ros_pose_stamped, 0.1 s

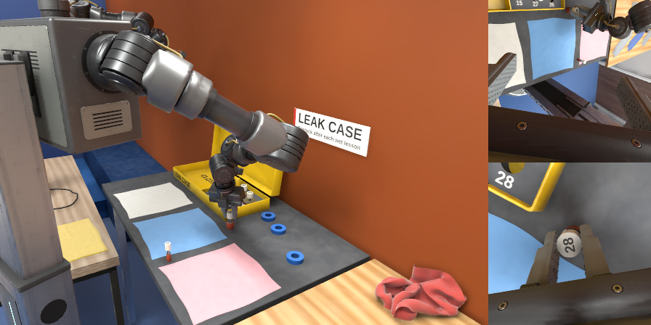R 447 -185 856, 32 12 -94, 35 -94 0, 24. L 535 176 1256, -16 -63 -76, -47 -63 62, 110. Base. Camera -350 -877 1427, 74 59 -34, 63 -78 1
right_pose: {position: {x: 0.4467, y: -0.1850, z: 0.8555}, orientation: {x: -0.969, y: -0.175, z: -0.171, w: 0.030}}
right_gripper: {position: 0.0237}
left_pose: {position: {x: 0.5354, y: 0.1763, z: 1.2562}, orientation: {x: 0.904, y: -0.255, z: 0.007, w: 0.344}}
left_gripper: {position: 0.1100}
base: {forward: 0.0000, left: 0.0000, turn_left: 0.000}

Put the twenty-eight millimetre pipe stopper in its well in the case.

right_pose: {position: {x: 0.4468, y: -0.1850, z: 0.8824}, orientation: {x: -0.969, y: -0.174, z: -0.171, w: 0.029}}
right_gripper: {position: 0.0178}
left_pose: {position: {x: 0.5355, y: 0.1764, z: 1.2563}, orientation: {x: 0.904, y: -0.255, z: 0.007, w: 0.344}}
